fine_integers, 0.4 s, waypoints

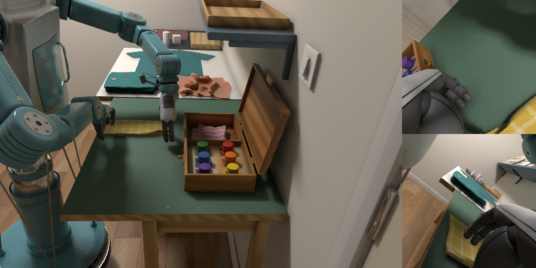R 287 -9 38, 1 31 -95, 17 94 31, 57, tips 15 7 123, 21 79 125, 4 79 125. L 497 -17 38, 1 31 -95, -10 95 31, 56, tips 15 -14 125, 21 -87 125, 4 -83 124. Base. Camera 532 -979 583, 7 86 -50, 100 -6 5
28712,-886,3811,-2695,-30763,-4892,5734,1495,698,12327,2125,7939,12525,390,7925,12514,49694,-1730,3812,-1553,30705,4851,5619,1477,-1411,12464,2069,-8710,12451,440,-8349,12444,0,0,0

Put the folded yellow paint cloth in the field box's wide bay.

30752,-1168,6619,-5261,-30567,-4033,5012,1497,1377,12431,2120,8005,12519,365,7994,12513,47965,474,6601,-3969,30642,4101,5046,1475,-1426,12467,2117,-8034,12559,438,-8045,12495,5,-24,0
